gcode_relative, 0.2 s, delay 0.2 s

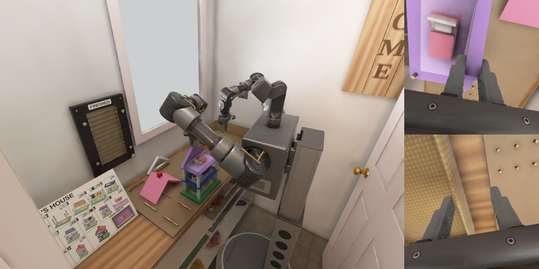R 451 -370 242, 0 0 -100, 9 100 0, 48. L 464 34 308, 1 0 -100, 99 -10 1, 18. Base. Camera -79 851 924, 45 -76 -48, -86 -50 -1

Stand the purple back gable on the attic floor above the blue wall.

T1 G91 G1 X0.5 Y0.0 Z-0.7 A0.0 B0.0 C0.2 S48.4
T2 G91 G1 X0.1 Y-0.1 Z0.4 A0.0 B0.0 C0.0 S28.6
